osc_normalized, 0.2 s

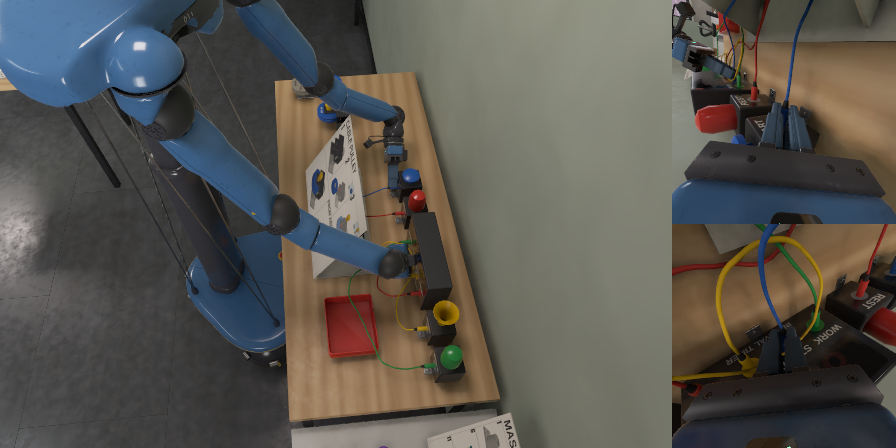R 593 -66 54, 20 56 -80, -29 81 50, 10. L 501 205 50, 19 -81 -56, -17 53 -83, 10. Base. Camera 561 -805 1379, -13 52 -85, 97 24 0

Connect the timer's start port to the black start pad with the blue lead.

[-0.045, -0.017, -0.001, -0.004, 0.007, -0.004, 0.99, -0.054, -0.020, -0.001, -0.003, 0.012, -0.003, 0.99, 0.003, 0.001, 0.001]
